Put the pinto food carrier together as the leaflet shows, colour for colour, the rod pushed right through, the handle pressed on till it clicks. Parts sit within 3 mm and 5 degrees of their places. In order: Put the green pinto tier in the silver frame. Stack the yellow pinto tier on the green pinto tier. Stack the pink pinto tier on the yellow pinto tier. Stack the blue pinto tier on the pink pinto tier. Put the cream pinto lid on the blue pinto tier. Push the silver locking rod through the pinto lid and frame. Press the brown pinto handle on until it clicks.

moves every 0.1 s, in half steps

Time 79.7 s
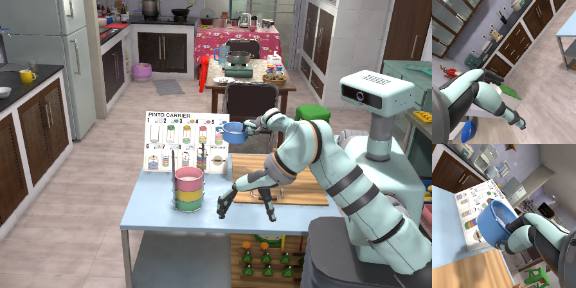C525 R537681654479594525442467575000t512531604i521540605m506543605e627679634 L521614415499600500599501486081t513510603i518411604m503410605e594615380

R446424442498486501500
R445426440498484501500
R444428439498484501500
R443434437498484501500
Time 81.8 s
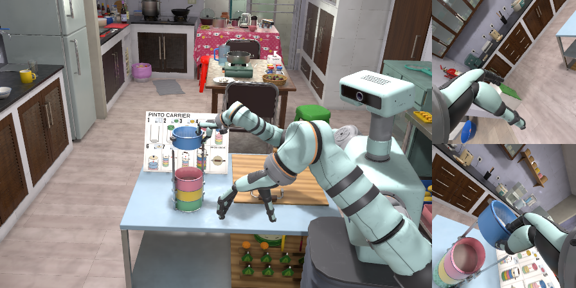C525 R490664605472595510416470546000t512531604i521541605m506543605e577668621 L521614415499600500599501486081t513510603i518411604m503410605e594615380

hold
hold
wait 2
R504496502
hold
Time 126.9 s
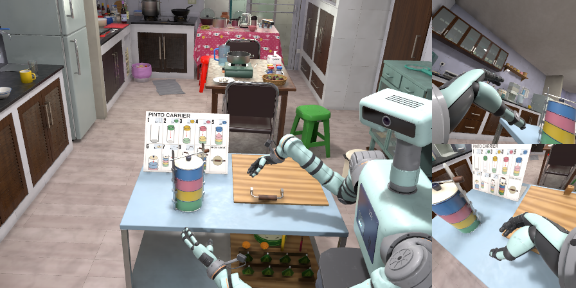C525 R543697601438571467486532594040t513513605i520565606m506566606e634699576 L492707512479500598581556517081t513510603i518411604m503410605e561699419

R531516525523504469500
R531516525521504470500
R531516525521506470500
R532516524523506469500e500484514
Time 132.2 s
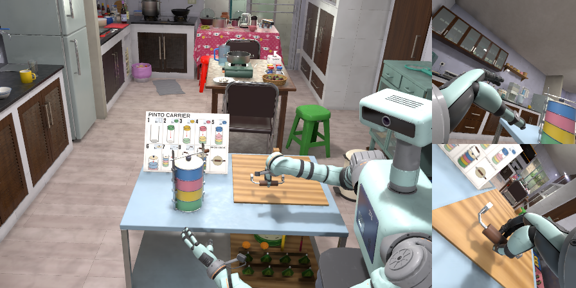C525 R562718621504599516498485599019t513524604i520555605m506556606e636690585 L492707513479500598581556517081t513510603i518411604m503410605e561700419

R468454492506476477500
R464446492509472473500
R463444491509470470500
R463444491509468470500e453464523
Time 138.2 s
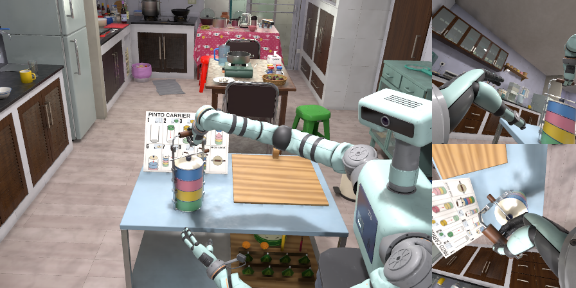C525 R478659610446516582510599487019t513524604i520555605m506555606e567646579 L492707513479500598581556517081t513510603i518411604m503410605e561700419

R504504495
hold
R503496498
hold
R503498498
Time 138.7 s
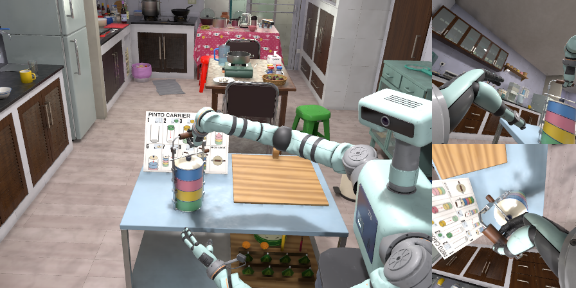C525 R478660610446516582510599487019t513524604i520555605m506555606e567646579 L492707512479500598581556517081t513510603i518411604m503410605e561700419

R502504496
R501512497
R502516499498500501500
R503516498
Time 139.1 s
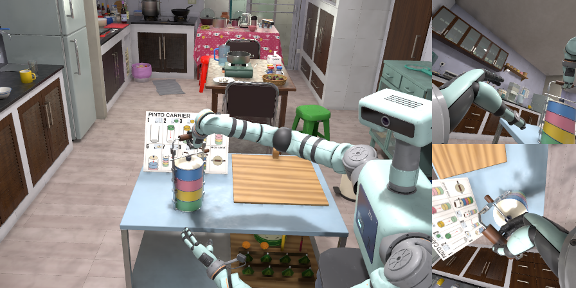C525 R478663610446516582509599487019t513522605i520553605m506553605e568648579 L492707512479500598581556517081t513510603i518411604m503410605e561700419

R503520498t501516496m500495498
R502524499i499497499m500498499
R500526500
R498526501i500499500m500499500
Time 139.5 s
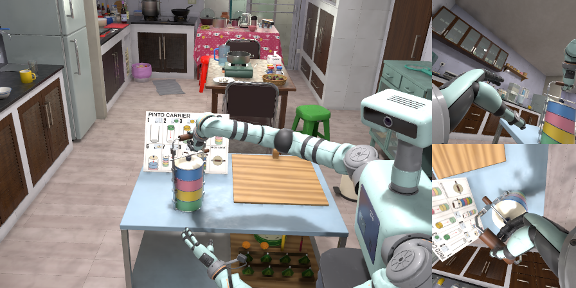C525 R479665610446516582508599487024t512512606i519549604m505549603e568649579 L492707512479500598581556517081t513510603i518411604m503410605e561699419

R498512501
R498496504t502528495
R498484504
R500478500
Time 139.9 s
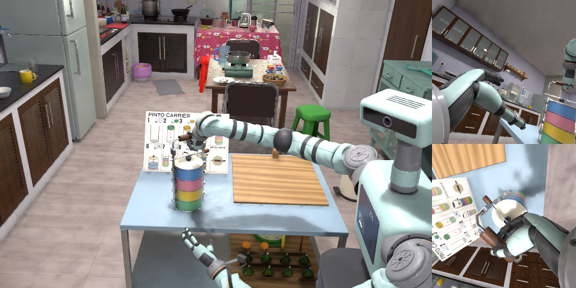C525 R478664610446516582509599486019t513518606i519549604m506550604e568648579 L492707512479500598581556517081t513510603i518411604m503410605e561699419

R503480501t500520495i499497499m499497499
R503482501t500516496i499494498m499494498
R503484498m499492497
hold
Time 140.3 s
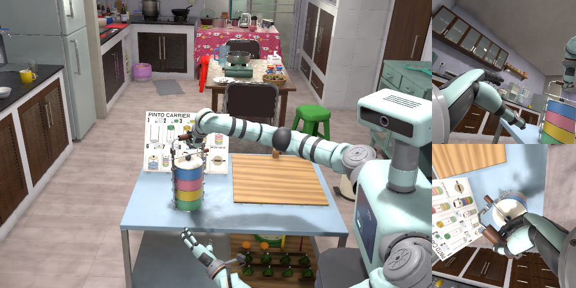C525 R478662611446517582510598486019t513523605i520555605m505555606e567647579 L492707513479501598581556517081t513510603i518411604m503410605e561700419

hold
hold
R505492497
R505496497t500509498i499492498m500492497
Rt500503499i500497499m500497499
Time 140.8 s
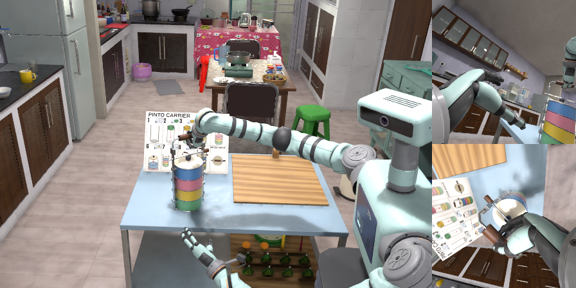C525 R478662611446517582510599486019t513524605i520556606m505556606e568647579 L492707513479500598581556517081t513510603i518411604m503410605e561700419

Rt500499500i500501500m500501500
Rt500499500i500501500m500501500
Rt500498500i500502500m500502500
Rt500497500i500502500m500502500
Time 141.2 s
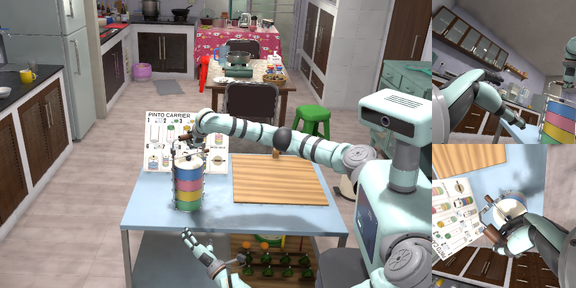C525 R478662610446517582509599486023t513523605i520559606m505559606e568647579 L492707512479500598581556517081t513510603i518411604m503410605e561700419

Rt500493500i500505500m500504500
Rt500489500i499510499m500510499
Ri500509499
Ri500505499m500505499
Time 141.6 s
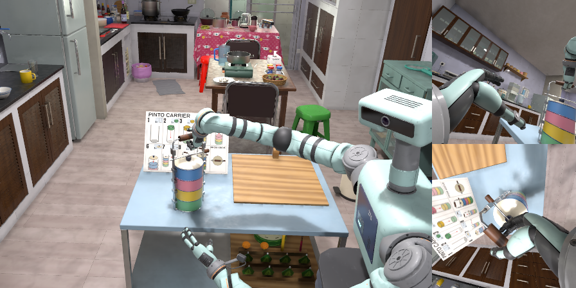C525 R478662610446517582509599486041t513514605i520567605m505567605e568647579 L492707513479500598581556517081t513510603i518411604m503410605e561700419

Ri500501500m500501500
hold
R505496492
R519492474i500499500
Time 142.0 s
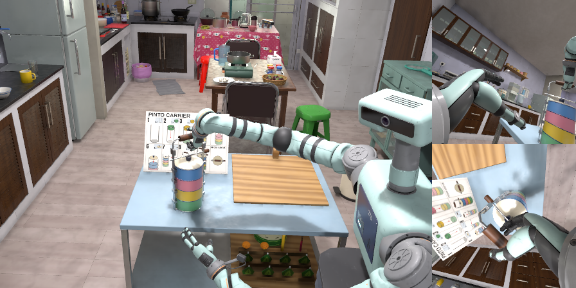C525 R479662609446517582509599486044t513511605i520568605m505568605e568647579 L492707513479500598581556517081t513510603i518411604m503410605e561700419

R533486452
R541482442
R541484442
R540484443
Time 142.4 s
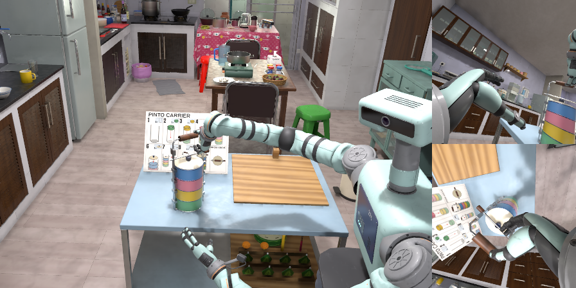C525 R487659597445516582509599486044t513511605i520568605m505568605e572648583 L492707512479500598581556517081t513510603i518411604m503410605e561700419

R536486446
R523490466
hold
hold
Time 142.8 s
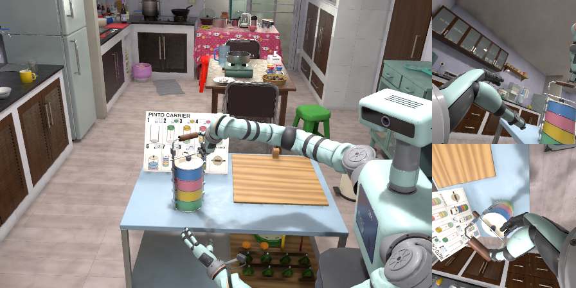C525 R490658592446517582509599486044t513511605i520567605m505568605e573648584 L492707512479500598581556517081t513510603i518411604m503410605e561700419

hold
hold
hold
hold
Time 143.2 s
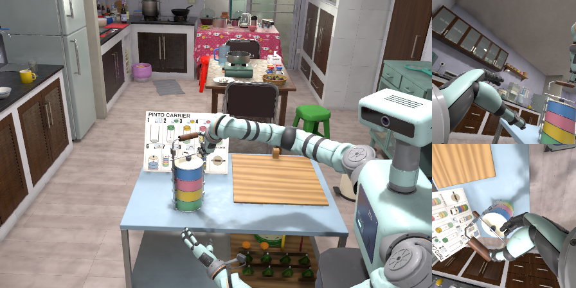C525 R490658592446517582509599486044t513511605i520567605m505568605e573648584 L492707512479500598581556517081t513510603i518411604m503410605e561700419

hold
hold
hold
hold
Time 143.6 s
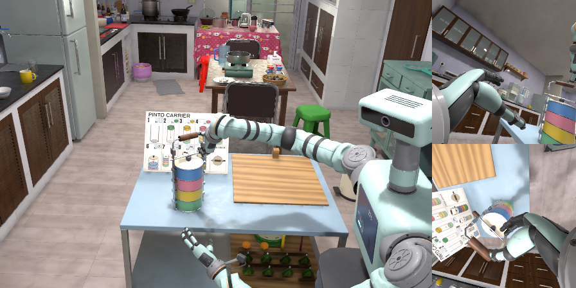C525 R490658592446517582509599486044t513511605i520567605m505568605e573648584 L492707512479500598581556517081t513510603i518411604m503410605e561700419

done
